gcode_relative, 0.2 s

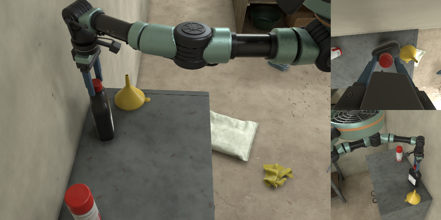R 404 -468 218, 0 1 -100, -82 -57 0, 52. Camera 703 183 910, -43 -48 -76, -74 67 0

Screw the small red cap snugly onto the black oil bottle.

G91 G1 X0.1 Y0.0 Z0.0 A-0.2 B0.4 C7.0 S51.6
